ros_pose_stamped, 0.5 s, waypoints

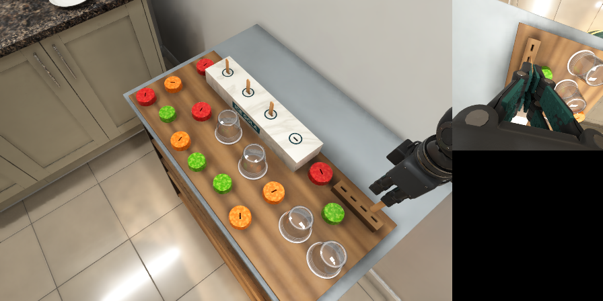R 672 -387 1025, 3 6 -100, -87 48 0, 1. Camera 360 -203 1566, 44 23 -87, 41 -91 -3
pose: {position: {x: 0.6721, y: -0.3867, z: 1.0254}, orientation: {x: -0.507, y: 0.861, z: 0.018, w: 0.028}}
gripper: {position: 0.0011}

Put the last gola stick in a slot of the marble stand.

pose: {position: {x: 0.7603, y: -0.2127, z: 1.0476}, orientation: {x: -0.507, y: 0.862, z: 0.002, w: 0.005}}
gripper: {position: 0.0000}
